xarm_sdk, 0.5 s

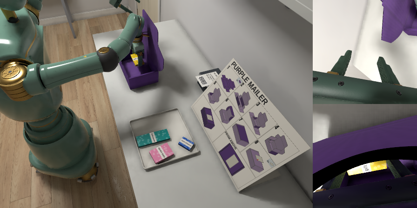R 586 12 67, -2 2 -100, 5 -100 -2, 89. L 636 211 248, 75 -22 -63, -65 -4 -76, 60. Base. Camera 393 -888 828, 20 59 -79, 95 -32 0
right.set_servo_cartesian([585.9, 11.6, 66.8, -179.0, 0.9, 2.6])
right.set_gripper_position(687)
left.set_servo_cartesian([635.8, 211.1, 248.5, -129.5, -9.8, -98.1])
left.set_gripper_position(464)
base.move(0.0, 0.0, 0.0)

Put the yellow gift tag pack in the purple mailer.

right.set_servo_cartesian([586.8, 12.0, 18.1, -178.9, 0.6, 2.6])
right.set_gripper_position(610)
left.set_servo_cartesian([635.6, 211.1, 248.8, -129.4, -9.7, -98.1])
base.move(0.1, -0.1, 0.0)
